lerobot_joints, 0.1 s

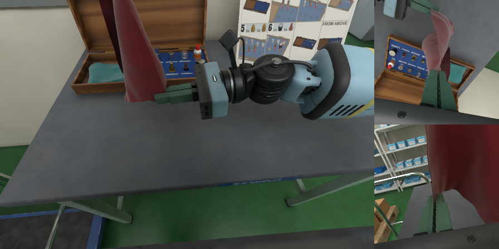R joints 125 44 -96 116 -13 17 -82, 468 30 136, 0 99 -14, 100 0 1, 2. L joints 160 14 -79 70 -75 114 -109, 529 75 340, 21 4 -98, -18 98 0, 2. Torso joints 263. Base. Head -4 53. Camera 231 -5 355, 60 -4 -80, -7 -100 0
{"right_j1.pos": 125.5, "right_j2.pos": 43.5, "right_j3.pos": -95.8, "right_j4.pos": 116.4, "right_j5.pos": -13.0, "right_j6.pos": 17.0, "right_j7.pos": -82.4, "right_grip.pos": 2, "left_j1.pos": 160.2, "left_j2.pos": 13.8, "left_j3.pos": -79.1, "left_j4.pos": 70.3, "left_j5.pos": -74.7, "left_j6.pos": 113.8, "left_j7.pos": -108.7, "left_grip.pos": 2, "t1.pos": 263.2, "forward.pos": 0.0, "left.pos": 0.0, "turn_left.pos": 0.0, "pan.pos": -4.0, "tilt.pos": 53.1}

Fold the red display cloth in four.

{"right_j1.pos": 127.5, "right_j2.pos": 43.7, "right_j3.pos": -97.2, "right_j4.pos": 116.6, "right_j5.pos": -12.0, "right_j6.pos": 17.1, "right_j7.pos": -82.3, "right_grip.pos": 0, "left_j1.pos": 160.2, "left_j2.pos": 13.9, "left_j3.pos": -79.0, "left_j4.pos": 70.1, "left_j5.pos": -74.1, "left_j6.pos": 114.2, "left_j7.pos": -107.6, "left_grip.pos": 2, "t1.pos": 262.1, "forward.pos": 0.2, "left.pos": 0.0, "turn_left.pos": 0.0, "pan.pos": -4.0, "tilt.pos": 53.1}
